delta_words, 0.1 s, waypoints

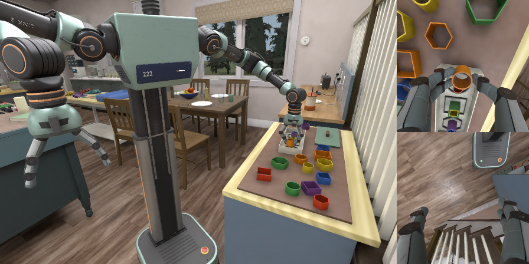R -298 225 385, 0 100 0, 83 0 56, 126, tips 0 -75 146, 12 74 147, -12 74 147. L 460 441 950, -1 100 0, -92 -1 40, 28, tips 0 23 145, 12 -22 146, -12 -22 146. Base. Camera 534, -2 36 93, 100 5 0

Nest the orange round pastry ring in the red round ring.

R right 0i500500500m500500500 L right 30 down 9 away 44 tipaway 0 close 14t500490497i500508498m500507498 B500500500
